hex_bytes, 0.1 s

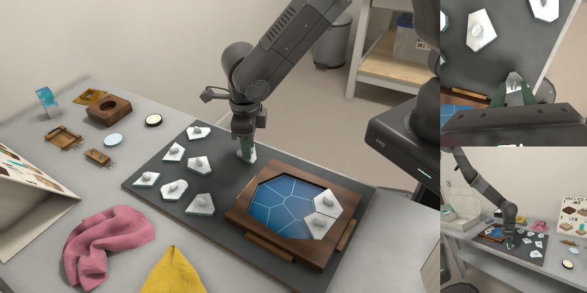R 13 550 595, 0 100 0, 22 0 97, 32. Base. Camera 1386, -7 67 74, 100 10 0

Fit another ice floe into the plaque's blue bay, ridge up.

800800800800800800FFF800800800
